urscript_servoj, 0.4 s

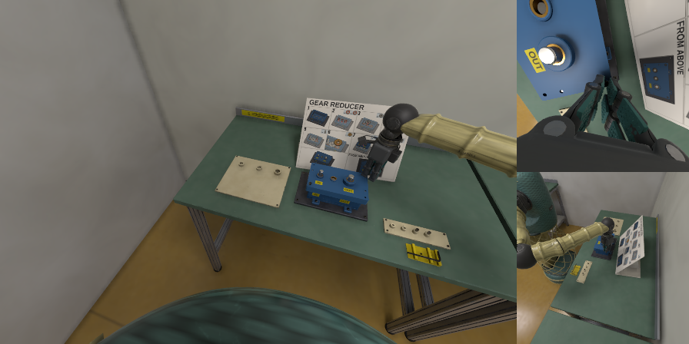R joints 93 52 82 103 91 85 -4, 747 -259 106, 0 -1 -100, 82 -57 1, 8. Torso joints 673. Base. Camera 128 18 665, 68 16 -72, 24 -97 0
servoj([1.6319, 0.9023, 1.4395, 1.8046, 1.5806, 1.4879, -0.0655])
rq_move(237)
set_torso([0.673])
set_base([0.000, 0.000, 0.0000])

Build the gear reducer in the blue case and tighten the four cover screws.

servoj([1.6226, 0.8968, 1.4530, 1.8196, 1.5851, 1.4921, 0.7716])
rq_move(255)
set_torso([0.670])
set_base([0.000, 0.000, -0.0004])
